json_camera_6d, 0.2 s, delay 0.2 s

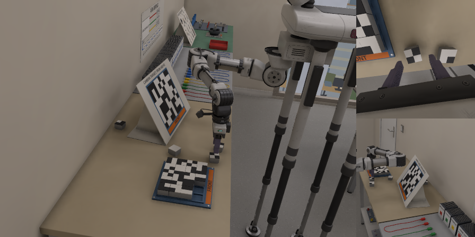R 158 115 1401, -8 88 47, 7 -47 88, 60. Base. Camera 818, 7 -88 -47
{"arm": {"position": [0.158, 0.115, 1.401], "rotation": [-0.995, -0.099, 0.023, 0.067, -0.469, 0.881], "gripper": 0.060}, "base": [0.000, 0.000, 0.000]}

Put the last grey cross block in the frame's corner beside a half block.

{"arm": {"position": [0.155, 0.141, 1.409], "rotation": [-0.996, -0.085, -0.001, 0.039, -0.472, 0.881], "gripper": 0.060}, "base": [0.000, 0.000, 0.000]}
